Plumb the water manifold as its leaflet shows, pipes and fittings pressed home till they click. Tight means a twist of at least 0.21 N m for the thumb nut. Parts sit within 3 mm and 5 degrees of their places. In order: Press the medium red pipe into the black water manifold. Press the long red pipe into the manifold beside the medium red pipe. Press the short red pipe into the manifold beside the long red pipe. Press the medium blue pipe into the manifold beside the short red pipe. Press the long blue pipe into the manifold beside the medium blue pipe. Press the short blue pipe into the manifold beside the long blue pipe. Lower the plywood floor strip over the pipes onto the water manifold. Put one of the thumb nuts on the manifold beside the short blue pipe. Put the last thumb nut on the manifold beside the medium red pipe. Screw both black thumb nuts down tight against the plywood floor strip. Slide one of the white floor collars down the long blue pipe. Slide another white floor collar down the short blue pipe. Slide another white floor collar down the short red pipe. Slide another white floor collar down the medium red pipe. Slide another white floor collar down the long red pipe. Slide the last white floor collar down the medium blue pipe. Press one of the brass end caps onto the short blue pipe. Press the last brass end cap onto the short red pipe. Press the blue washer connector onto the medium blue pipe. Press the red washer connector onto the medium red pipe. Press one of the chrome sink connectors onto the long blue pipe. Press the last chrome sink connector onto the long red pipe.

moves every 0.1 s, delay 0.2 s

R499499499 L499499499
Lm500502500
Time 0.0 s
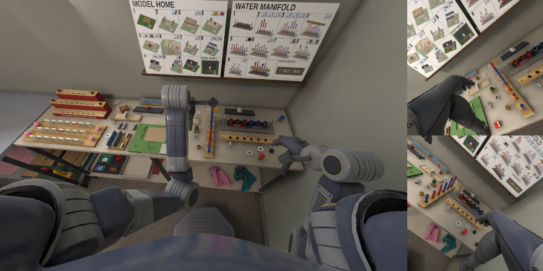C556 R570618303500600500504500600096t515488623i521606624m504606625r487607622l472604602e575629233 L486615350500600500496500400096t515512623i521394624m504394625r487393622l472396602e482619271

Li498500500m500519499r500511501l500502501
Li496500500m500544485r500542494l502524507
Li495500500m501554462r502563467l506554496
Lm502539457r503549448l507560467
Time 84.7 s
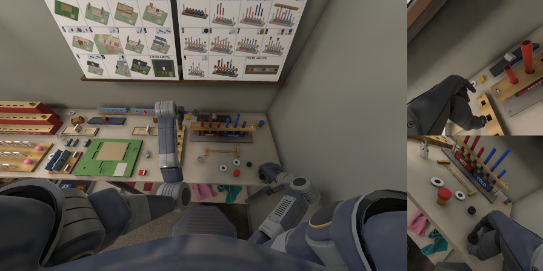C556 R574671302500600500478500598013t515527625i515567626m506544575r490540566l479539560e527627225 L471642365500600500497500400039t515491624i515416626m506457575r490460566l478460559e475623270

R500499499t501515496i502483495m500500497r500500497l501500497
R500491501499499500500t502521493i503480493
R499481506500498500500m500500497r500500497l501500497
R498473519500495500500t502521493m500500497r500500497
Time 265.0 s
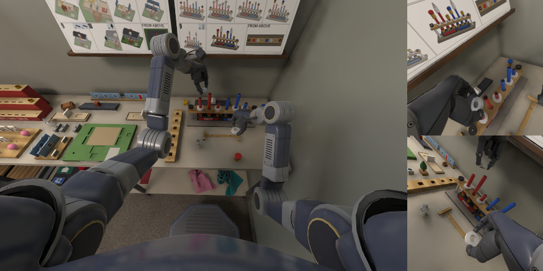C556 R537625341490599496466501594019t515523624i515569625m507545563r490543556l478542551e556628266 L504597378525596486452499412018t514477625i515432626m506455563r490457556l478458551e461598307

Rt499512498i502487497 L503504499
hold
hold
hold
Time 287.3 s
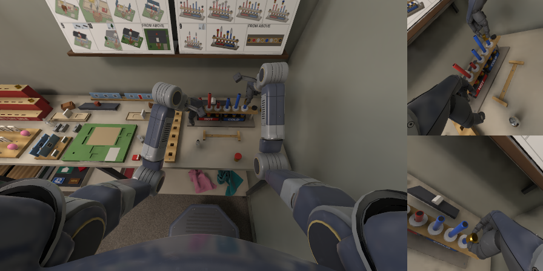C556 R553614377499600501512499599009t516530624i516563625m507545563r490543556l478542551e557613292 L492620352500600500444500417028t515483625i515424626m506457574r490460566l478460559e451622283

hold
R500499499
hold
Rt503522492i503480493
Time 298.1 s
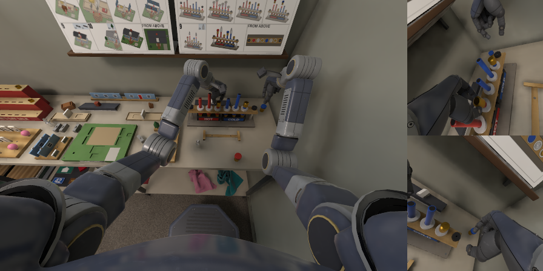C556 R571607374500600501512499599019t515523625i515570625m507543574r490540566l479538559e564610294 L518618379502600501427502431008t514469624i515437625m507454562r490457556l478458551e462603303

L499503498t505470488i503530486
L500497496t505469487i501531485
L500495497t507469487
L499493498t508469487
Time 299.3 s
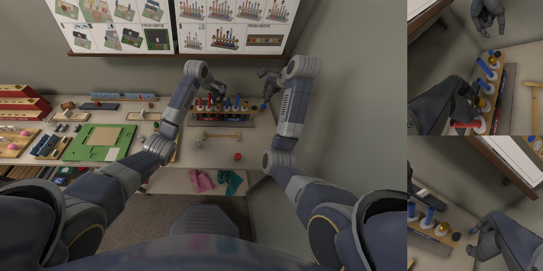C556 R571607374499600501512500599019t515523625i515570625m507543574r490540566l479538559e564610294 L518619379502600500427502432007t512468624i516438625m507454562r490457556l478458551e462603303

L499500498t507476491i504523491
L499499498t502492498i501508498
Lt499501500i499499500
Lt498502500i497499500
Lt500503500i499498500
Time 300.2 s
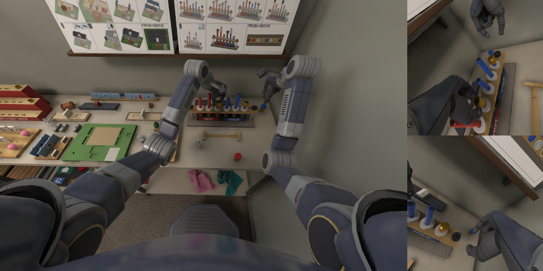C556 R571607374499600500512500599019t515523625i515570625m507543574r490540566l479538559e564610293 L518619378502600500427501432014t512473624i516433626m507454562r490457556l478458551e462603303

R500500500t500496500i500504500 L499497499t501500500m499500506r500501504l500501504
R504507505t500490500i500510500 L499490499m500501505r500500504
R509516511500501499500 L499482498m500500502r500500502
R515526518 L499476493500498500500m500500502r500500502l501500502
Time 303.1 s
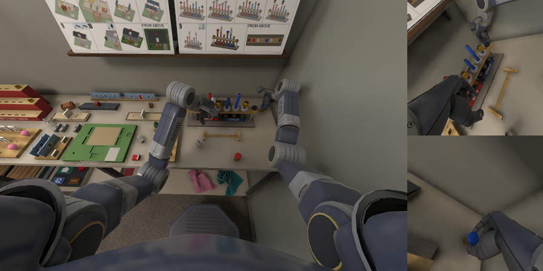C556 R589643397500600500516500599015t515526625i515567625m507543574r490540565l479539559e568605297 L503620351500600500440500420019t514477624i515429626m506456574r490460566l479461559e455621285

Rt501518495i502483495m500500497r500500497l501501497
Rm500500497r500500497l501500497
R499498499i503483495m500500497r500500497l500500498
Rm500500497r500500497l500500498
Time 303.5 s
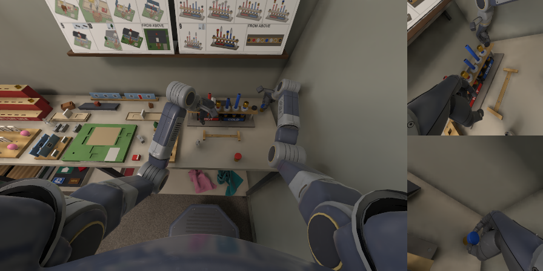C556 R589643397500600500516500599014t515527624i515567625m507544569r490540561l479539555e568605297 L503620351500600500440500420019t514477624i515429626m506456574r490460566l479461559e455621285

hold
Rm500500497r499501498l500501498
hold
R498493497m500500497l500501499
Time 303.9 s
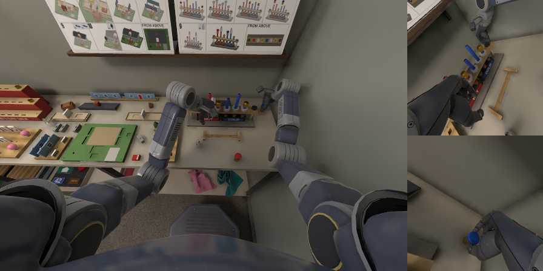C556 R589642397500600500516500599014t515527624i515567625m507544566r490540558l479540552e568605297 L503620351500600500440500420019t514477624i515429626m506456574r490460566l479461559e455621285

R497484495m500501498r500501499l500501499
R493474490
R486465483500499500500
R480460479500498501500r500502499l500501500
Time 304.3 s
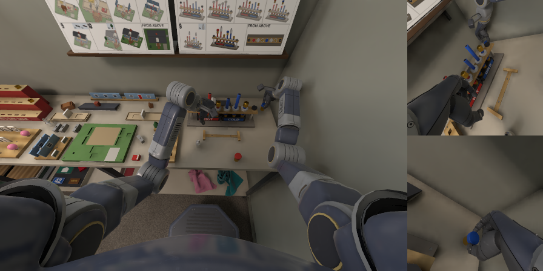C556 R587636395501600500516500599014t515527624i515567625m507545563r490541557l478541551e568606296 L503620351500600500440500420019t514477624i515429626m506456574r490460566l479461559e454621285

R477457478500497501500
R474457478499497500500
R472458479499498500500
R470458481499498500500
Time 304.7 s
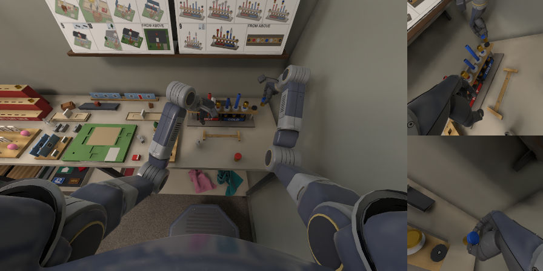C556 R580620387500600501513499599014t515527624i515567625m507545563r490543556l478542551e566608295 L503620351500600500440500420019t514477624i515429626m506456574r490460566l479461559e455621285

R467459482499497500500
R464461484499497500500
R461464486e491486512
R458468489500498500500
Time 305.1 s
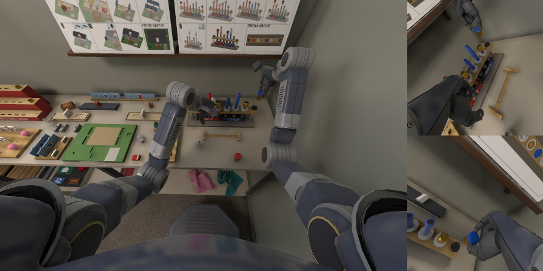C556 R564601378501600500509500600014t515527624i515567625m507545563r490543556l478542551e561605299 L503620351500600500440500420019t514477624i515429626m506456574r490460566l479461559e455621285

R454473492500497501500
R452482496499497501500
R451494501499498500500
R457508505500498500500
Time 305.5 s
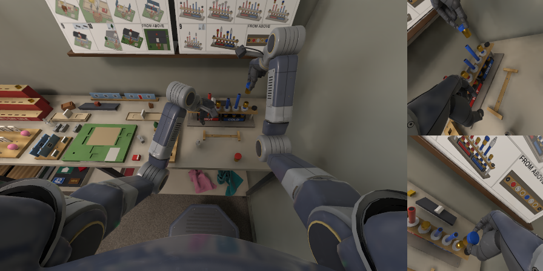C556 R544590375500600500506500600014t515527624i515567625m507545563r490543556l478542551e554599304 L503620351500600500440500420019t514477624i515429626m506456574r490460566l479461559e455621285

R469520505500498500500
R483523503
R493518501
R499510499
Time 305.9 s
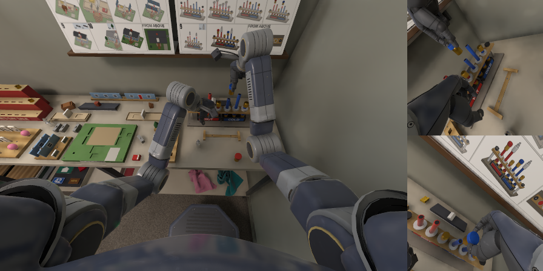C556 R530596378500600499503501600014t515527624i515567625m507545563r490543556l478542551e549601302 L503620351500600500440500420019t514477624i515429626m506456574r490460566l479461559e455621285

hold
Rt503517495
hold
hold
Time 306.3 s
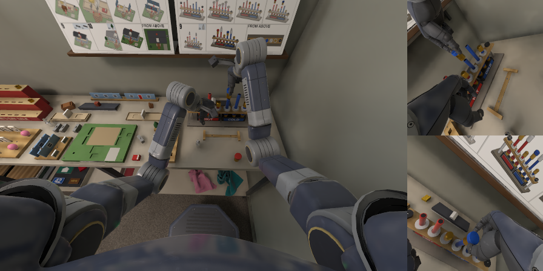C556 R530599378500600500503500600014t515527624i515567625m507545563r490543556l478542551e548603301 L503620351500600500440500420019t514477624i515429626m506456574r490460566l479461559e455621285

hold
R500499499
hold
R501500499
hold
R500499499
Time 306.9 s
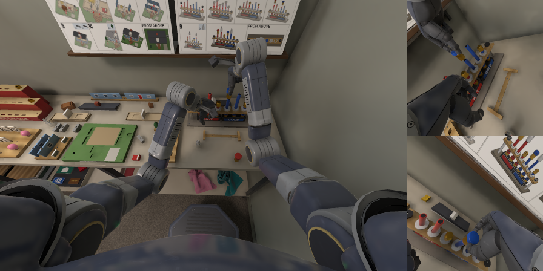C556 R530599378500600500503500600014t516527624i515567625m507545563r490543556l478542551e549603301 L503620351500600500440500420019t514477624i515429626m506456574r490460566l479461559e455621285

hold
hold
R500501498501500500500t500517495
R500503497
R500506498501500500500
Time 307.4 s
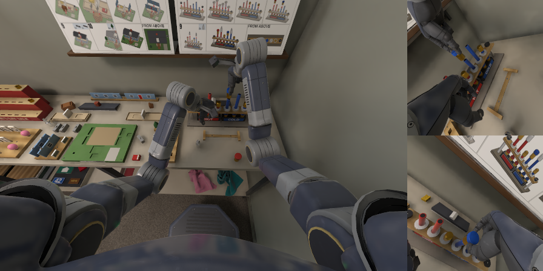C556 R530599378500600500503500600014t516527624i515567625m507545563r490543556l478542551e549603301 L503620351500600500440500420019t514477624i515429626m506456574r490460566l479461559e455621285

R500507499
R500506499
R500505499
R500503498
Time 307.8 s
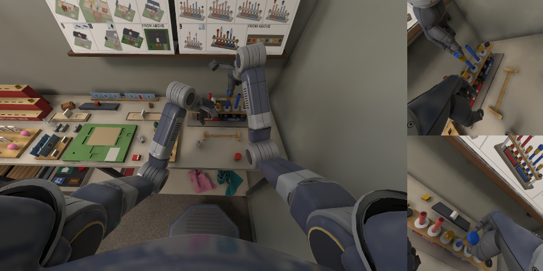C556 R530602378500600501503499600014t515527624i515567625m507545563r490543556l478542551e549606299 L503620351500600500440500420019t514477624i515429626m506456574r490460566l479461559e455621285

hold
R500500499
hold
hold
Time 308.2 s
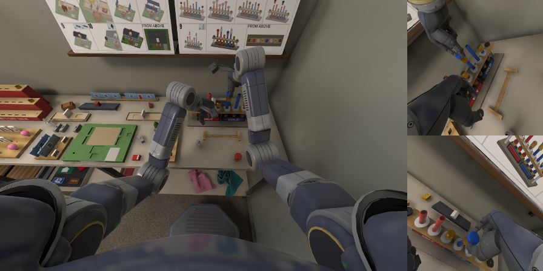C556 R530604378500600501503499600014t515527624i515567625m507545563r490543556l478542551e549606298 L503620351500600500440500420019t514477624i515429626m506456574r490460566l479461559e455621285

hold
R500504499t503525492i504475491
R500508499t503531488i505469487
R500510499t503532488
R500510499
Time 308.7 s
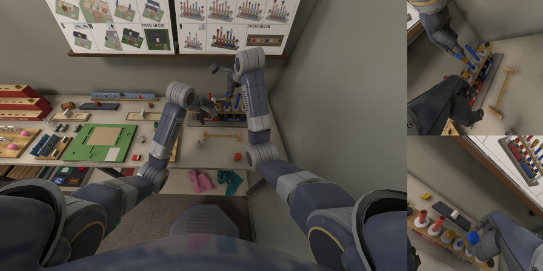C556 R530605378500600501503499600014t515527624i516567625m507545563r490543556l478542551e549607298 L503620351500600500440500420019t514477624i515429626m506456574r490460566l479461559e455621285

R500511499t504531488i505469487
R500513499
hold
R501509500
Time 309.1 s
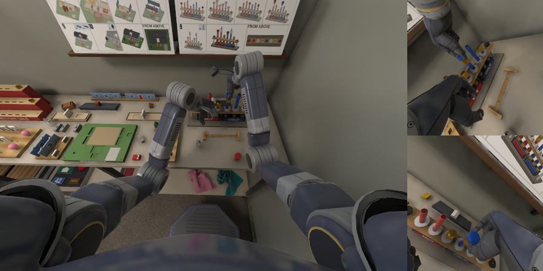C556 R530607378500600502503498600013t515527624i515567625m507545563r490543556l478542551e549608297 L503620352500600500440500420019t514477624i515429626m506456574r490460566l479461559e455621286

R501504499
R501499499
R500496499
R500495499
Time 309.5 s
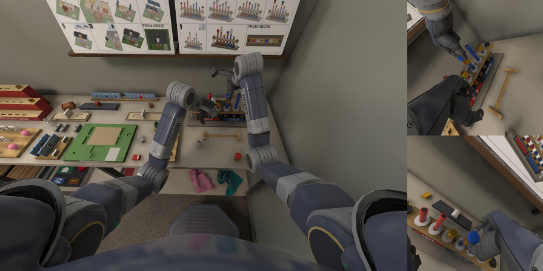C556 R530607378500600501503499600014t515527624i515567625m507545563r490543556l478542551e549608297 L503620352500600500440500420019t514477624i515429626m506456574r490460566l479461559e455621285

R500495499
hold
R500495499
hold
Rt502524492i504476492
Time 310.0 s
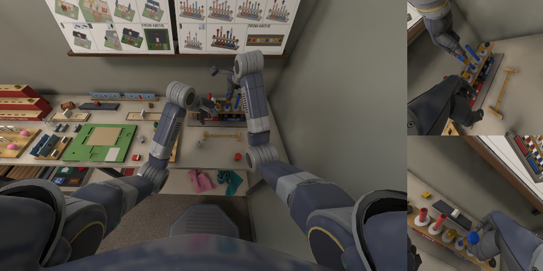C556 R530606377500600500503500600014t516527624i515566625m507545563r490543556l478542551e549608297 L503620351500600500440500420019t514477624i515429626m506456574r490460566l479461559e455621285

R500498498t500509498i501492498
R500500498t500499500i500501500
Rt500498500i500502500
R500501499t500497500i500503500
Rt500496500i500503500
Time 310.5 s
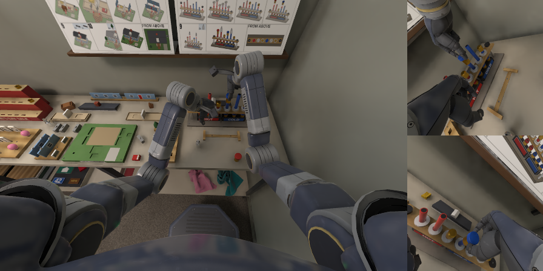C556 R530606377500600501503499600017t515525624i515569625m507545563r490543556l478542551e549608297 L503620351500600500440500420019t514477624i515429626m506456574r490460566l479461559e455621285

Rt500495500i500505500m500499505r500498504l501498503
Ri500502500m500498507r500499503l500499503
Rt500499500m500499507r500498506l500498505
Rm499500506r500499504l500499503
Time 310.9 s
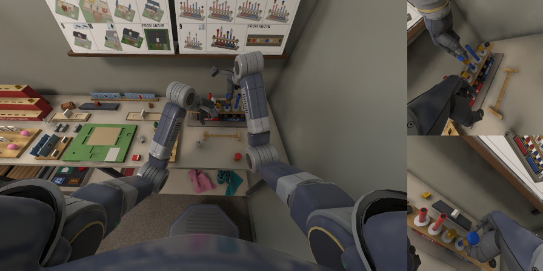C556 R530607378500600501503499600023t515520624i515573625m507543568r490542559l478541553e549608297 L503620351500600500440500420019t514477624i515429626m506456574r490460566l479461559e455621285

R499500498r500500504
Rr500500502l501500502
Rm500501501r500500502
Rr500500502
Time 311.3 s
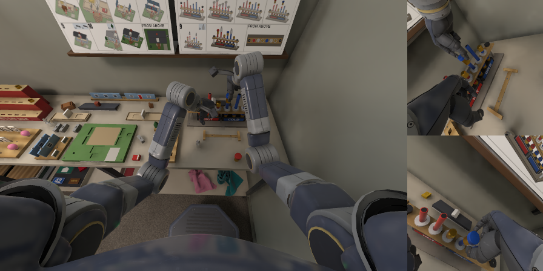C556 R530607377500600501503499600023t515520624i515573625m506543573r490541564l479539557e549608297 L503620351500600500440500420019t514477624i515429626m506456574r490460566l479461559e455621285

Rr500500502l500500502
R500494499t499493500i500507500m500500501r500499501 L494499499
R500484499 L484499499
R496479497500499500500t500495500 L470500500
R489479494500498500500 L457501501499500501500
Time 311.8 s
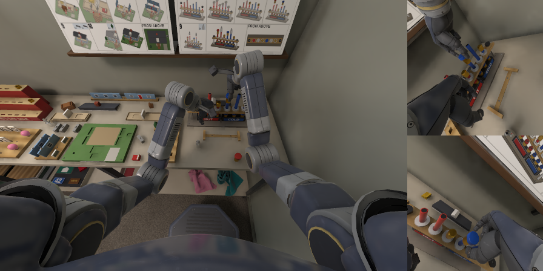C556 R530604377500600501503499600031t515515624i515578626m506544574r490540566l478539559e549606298 L500620351500600500440500420019t514477624i515429626m506456574r490460566l479461559e453621284

R482490488500496500500 L449501501
R476505478500495500500 L448500500
R477519469500494500500 L455499500
R484526463500493500500 L466498500
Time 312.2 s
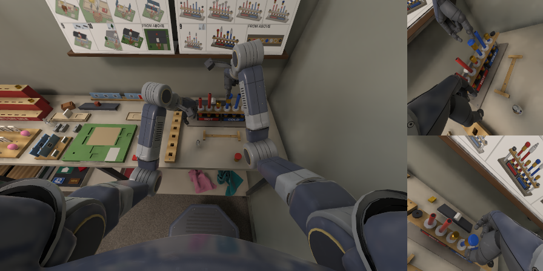C556 R523600372500600501498499600033t515514624i515580625m506543574r490540566l478539560e546606298 L479620352500600499440499420019t514477624i515429626m506456574r490460566l479461559e447623282

R493529460499493500500 L480498500
R501529459499493500500 L493498500
R508528458500493500500 L500499499
R513526458500492500500
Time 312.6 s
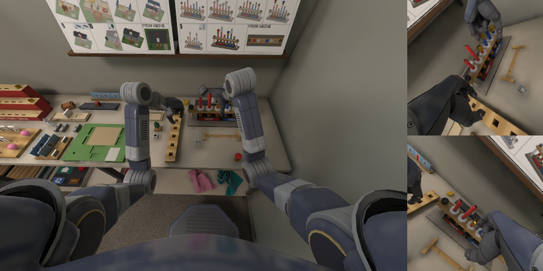C556 R519613355500600501487499599033t515514624i515580625m506543574r490540566l478539560e548619284 L469620353500600499440499420019t514477624i515429626m506456574r490460566l479461559e444623282

R516524458499492500500
R519523459499493500500
R522522460499493500500
R525521460499493500500
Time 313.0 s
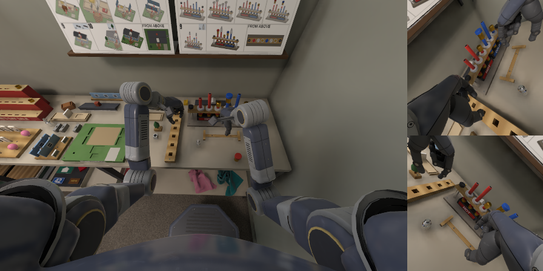C556 R525624337500600501476499597033t515514624i515580625m506543574r490540566l478539560e553630263 L469620353500600499440499420019t514477624i515429626m506456574r490460566l479461559e444623282

R526519463499493500500
R524517467499494500500
R519514475500496500500
R512511486500498499500
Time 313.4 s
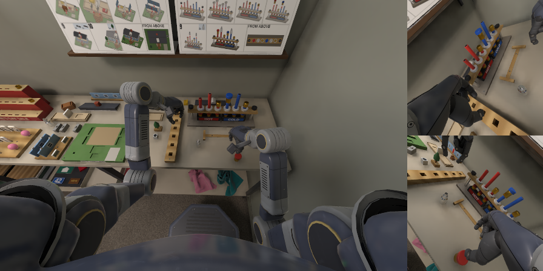C556 R536633321499600500466500594033t515514624i515580625m506543574r490540566l478539560e553633240 L469620353500600499440499420019t514477624i515429626m506456574r490460566l479461559e444623282

R506506493
R502502497
hold
hold
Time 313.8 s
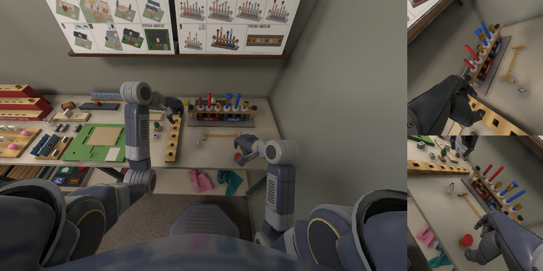C556 R540636317500600500464500593033t515514624i515580625m506543574r490540566l478539560e552633233 L469620353500600499440499420019t514477624i515429626m506456574r490460566l479461559e444623282

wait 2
R500500500
L501500499
R500499500
hold
L500499499
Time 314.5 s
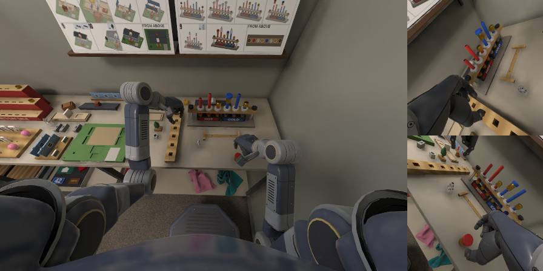C556 R540636317500600500464500593033t515514624i515580625m506543574r490540566l478539560e552633234 L470620353500600499440499420019t514477624i515429626m506456574r490460566l479461559e444623282

hold
R500503499t500507500i500495500
R499509498
R499513498500500501500t500506500i500495500
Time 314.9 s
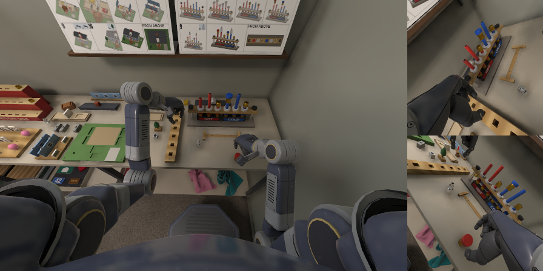C556 R540636317500600500464500593031t515515625i515579625m506543574r490540566l478539560e552633233 L470620353500600499440499420019t514477624i515429626m506456574r490460566l479461559e444623282

R499513498t500504500i500494500
R500510498t500504500
R500506499t500504500i500494500
Rt500504500i500494500
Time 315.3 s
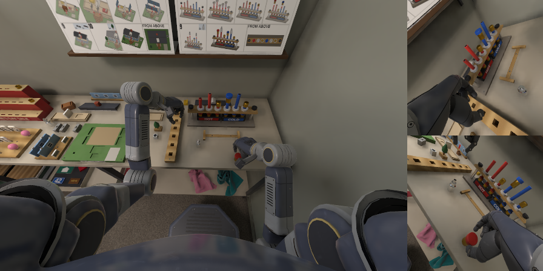C556 R539642316499600500464500593020t515523625i515572626m506543574r490540566l478539560e551632229 L470620353500600499440499420019t514477624i515429626m506456574r490460566l479461559e444623282

Rt500505500i500494500
Rt500501500i500498500
Rt500507498i501492498m500500499r500500499l500500499
Rt501513496i502486496m500500497r500500497l500500497
Rt501518495i502482495l501500497
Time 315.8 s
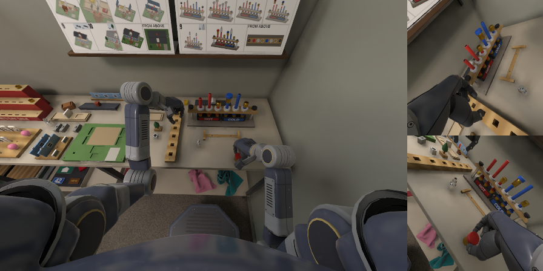C556 R539643317499600500464500593016t515525625i515568626m506543574r490540566l478539560e551632228 L470620353500600499440499420019t514477624i515429626m506456574r490460566l479461559e444623282

Rm500500497r500500497
R499496500i503483495m500500497r500500497l501501498
R497489502t501518495m500500497l500500498
R491482508m500500497r500500497l500500498
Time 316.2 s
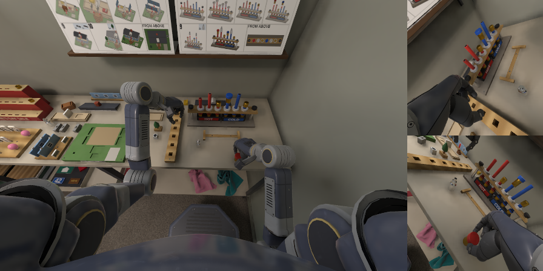C556 R539642317499600500464500593014t515526624i515566626m506544571r490540562l479540556e551632229 L470620353500600499440499420019t514477624i515429626m506456574r490460566l479461559e444623282

R482478516t502518495m500500497l500500498
R475476524m500500497r500501497l500501498
R472473529500499500500
R472472532m500500497l500501498
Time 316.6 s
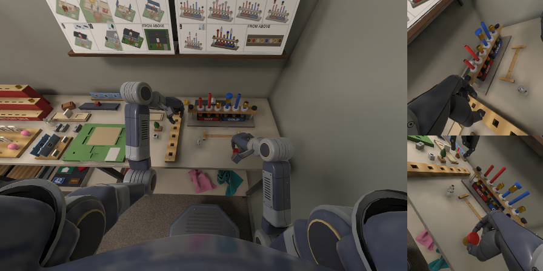C556 R533634322499600500464500593014t515526624i516567626m506544567r490540559l479540554e553633244 L470620353499600499440499420019t514477624i515429626m506456574r490460566l479461559e444623282

R472472533500499500500m500501498r499501499
R473472533
R474472533
R475473534500499500500m500501499r500502499l500501499
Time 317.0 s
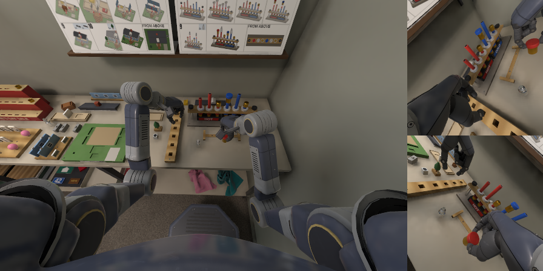C556 R521622337500600499463501593014t515526624i516567626m506544563r490541557l478541551e552627270 L470620353499600499440499420019t514477624i515429626m506456574r490460566l479461559e444623282

R475473535
R476473536501499501500
R478473536
R479474537
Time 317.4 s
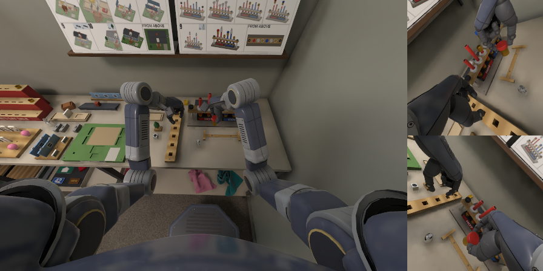C556 R510611353500600499462501592015t515526624i516567626m506545563r490543556l478542551e546615289 L470620353499600499440499420019t514477624i515429626m506456574r490460566l479461559e444623282

R479476539501499500500
R480481537
R484487532
R490495522
